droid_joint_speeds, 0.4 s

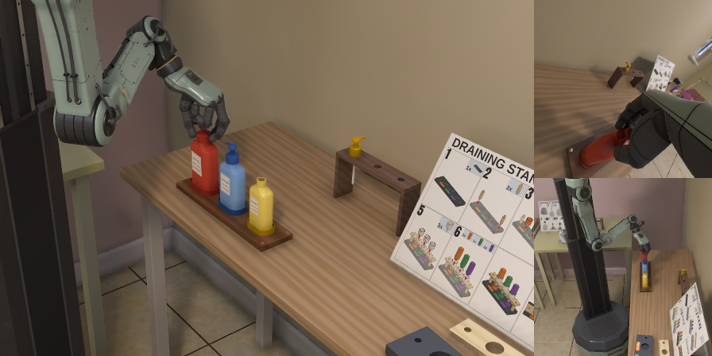R joints -103 0 105 -39 -104 83, 115 407 168, 1 0 -100, 99 16 1, 29, tips 13 30 148, 32 76 150, 9 81 151, -13 51 68. Torso joints 836. Base. Camera 962 -1042 983, -37 79 -49, 90 43 2

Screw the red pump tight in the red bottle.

[0.00, 0.00, 0.00, 0.00, 0.00, 0.00, 0.62, 0.007, -0.022, -0.001, 0.001, 0.028, 0.000, -0.001, 0.024, -0.002, 0.000, -0.004, 0.013, 0.000, 0.000, 0.000, 0.000]
